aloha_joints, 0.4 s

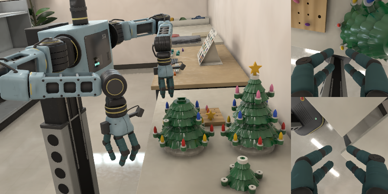R joints 88 94 -97 128 -96 82 -116, 344 -367 964, 0 0 -100, 87 -50 0, 27, tips 19 -22 131, 19 21 131, -19 21 130, -19 -21 130. L joints 95 56 -104 135 -95 81 14, 336 158 972, 1 0 -100, 42 -91 1, 22, tips 18 19 131, 19 -19 131, -19 -18 131, -19 18 131. Torso joints 745. Base. Camera 688 -1044 1406, -33 88 -33, 94 32 -9
[1.656, 0.983, -1.812, 2.354, -1.665, 1.410, 0.237, 0.20, 0.018, 0.019, 0.131, 0.019, -0.019, 0.131, -0.019, -0.018, 0.131, -0.019, 0.018, 0.131, 1.528, 1.647, -1.698, 2.236, -1.673, 1.435, -2.023, 0.24, 0.019, -0.022, 0.131, 0.019, 0.021, 0.131, -0.019, 0.021, 0.130, -0.019, -0.021, 0.130, 0.745, 0.000, 0.000, 0.000]

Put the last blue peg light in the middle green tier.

[1.575, 1.314, -1.899, 2.302, -1.796, 1.328, -0.120, 0.20, 0.018, 0.019, 0.131, 0.019, -0.019, 0.131, -0.019, -0.018, 0.131, -0.019, 0.018, 0.131, 1.528, 1.646, -1.698, 2.236, -1.674, 1.435, -2.022, 0.25, 0.019, -0.022, 0.131, 0.019, 0.022, 0.131, -0.019, 0.022, 0.131, -0.019, -0.021, 0.131, 0.745, 0.000, 0.000, 0.000]
